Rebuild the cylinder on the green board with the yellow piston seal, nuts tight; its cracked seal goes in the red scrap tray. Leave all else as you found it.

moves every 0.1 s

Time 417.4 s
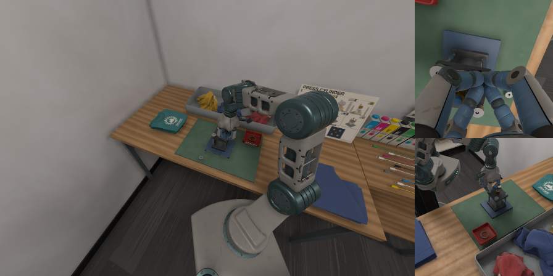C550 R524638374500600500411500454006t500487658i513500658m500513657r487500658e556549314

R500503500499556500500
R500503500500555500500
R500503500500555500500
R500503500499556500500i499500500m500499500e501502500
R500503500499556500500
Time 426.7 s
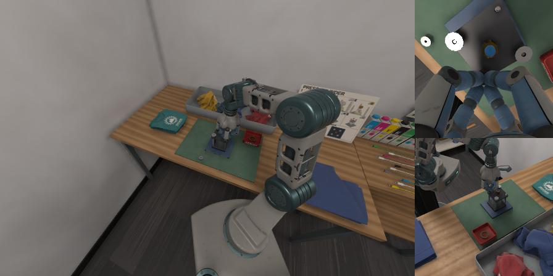C550 R524637374500600500599500490007t500487658i513500658m500513657r487500658e556548313

R500499500500445500500
R500500500500446500500
R499501500500446500500
R500500500500445500500
R501499500500445500500
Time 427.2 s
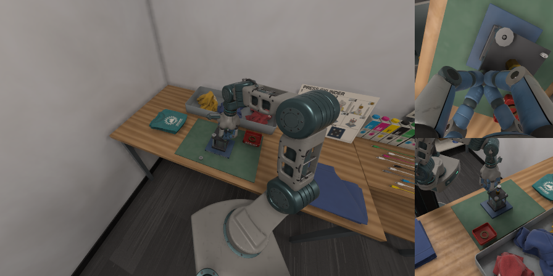C550 R524637374500600500561500579007t500487658i513500658m500513657r487500658e556549313

R500500500500445500500
R499501500500445500500
R500500500500446500500
R500500500501446500500
R500500500501445500500e501503499
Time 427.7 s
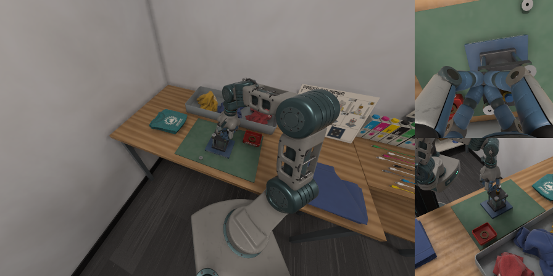C550 R524637374499600500476500597007t500487658i513500658m500513657r487500658e556548313

R500500500500445499500
R500500499500445499500
R499500500500445500500
R500500500500446500500
R501500500500446500500
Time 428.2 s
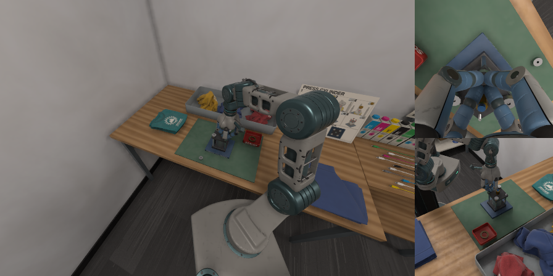C550 R524637374500600500402500521007t500487658i513500658m500513657r487500658e556549313

R500500500500445500500
R500500500500445500500
R500500500500446500500
R500500500501446500500
R500500500501445500500e502503497
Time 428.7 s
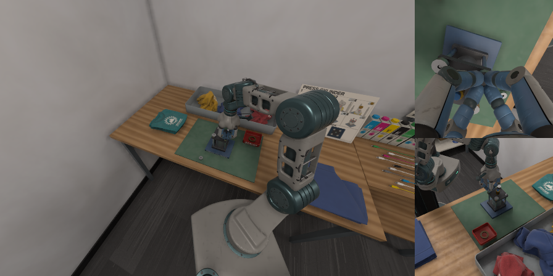C550 R524637374500600500430500428007t500487658i513500658m500513657r487500658e556549313

R500500499500445500500
R500501499500449500500
R499505501501468500500
R500509501501492500500
R501507500500521500500
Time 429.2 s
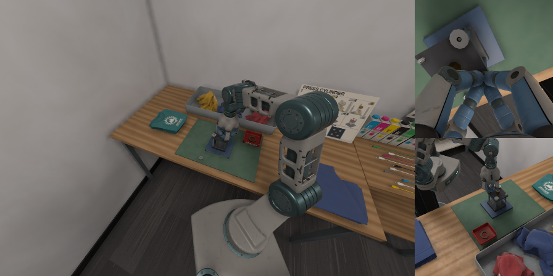C550 R524639374500600500491500400007t500487658i513500658m500513657r487500658e556550314

R500503500500543500500
R500503500499553500500
R500503500499555500500t500501500
R500503500499556500500
R500503500500556500500e501503499
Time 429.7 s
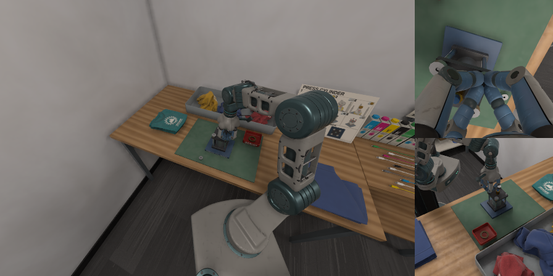C550 R524639374500600500416500445006t500487658i513500658m500513657r487500658e556549314

R500503500500556500500
R500503500500556500500t500500499
R500503500499556500500
R500503500499556500500m500499500
R500503500500556500500
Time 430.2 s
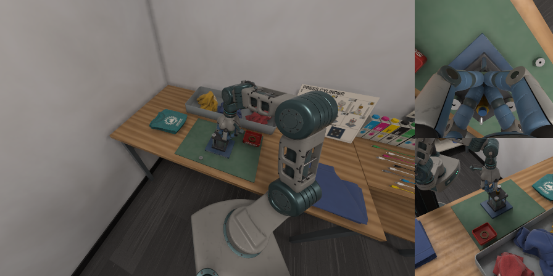C550 R524639374500600500409500542007t500487657i513500658m500513657r487500658e556550314

R500503500500556500500
R500503500500556500500
R500503501500556500500
R500503501500556500500
R500503501499556501500e501503502
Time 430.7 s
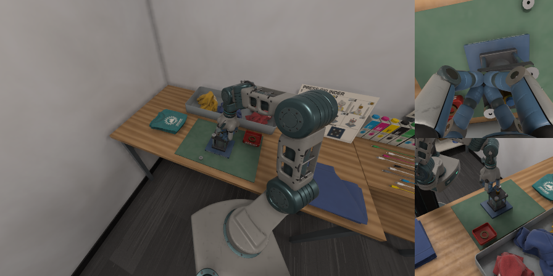C550 R524639374500600501477500597007t500487657i512500658m500513658r487500658e556549314

R500503500499556501500
R501503500500556500500i501500500
R500503500500556500500
R500503500500556500500
R500503500500555500500
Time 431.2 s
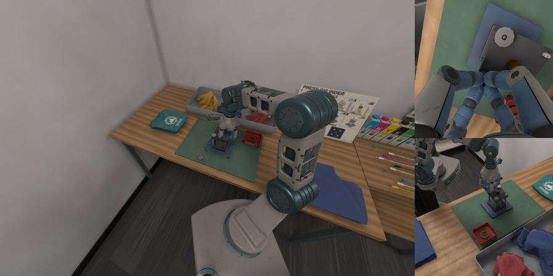C550 R524639374500600500578500563006t500487657i513500657m500512657r487500657e556549314

R500503500500555500500e501502499
R500502500500556500500
R500502500500556501500
R500502500500556501500t500501501
R500501500500552500500
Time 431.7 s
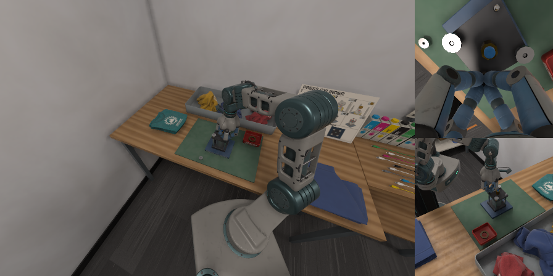C550 R524639374500600500595500468006t500487657i513500657m500512657r488500657e556549314

R499496500500533500500
R500492500500513500500i499500500
R501492500500503500500t500500499
R500496500
hold
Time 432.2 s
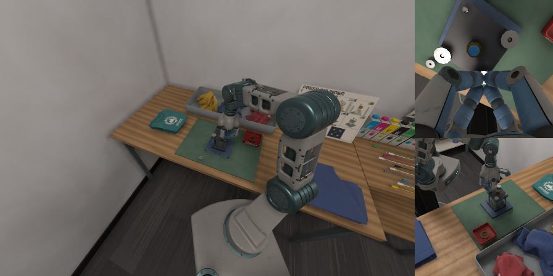C550 R524637374500600500581500442006t500487658i513500658m500512658r487500658e556548313

hold
hold
R500500500500479500500t500490500i510500500m500511500r490500500
R500500500500459500500
R500500500500451500500m500509500
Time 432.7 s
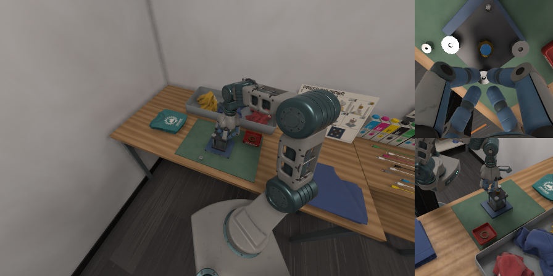C550 R524637374500600500595500468020t500480657i519500658m500519658r481500658e556548313

R500500500500450500500
R500501500500450500500
R500501500500450500500e501504500
R500500500500450500500
R500499500500450500500
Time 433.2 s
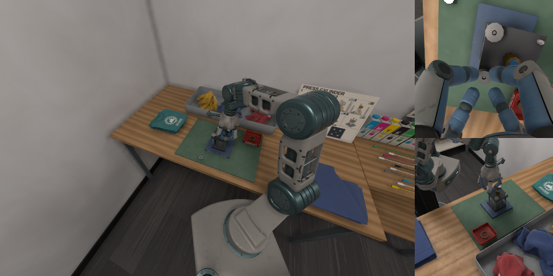C550 R524636374500600500577500564027t500477657i523500658m500523658r477500658e556549313

R500500500500450500500
R500501500500450500500
R500500500500450500500
R500500500500453500500
R500503500500471500500
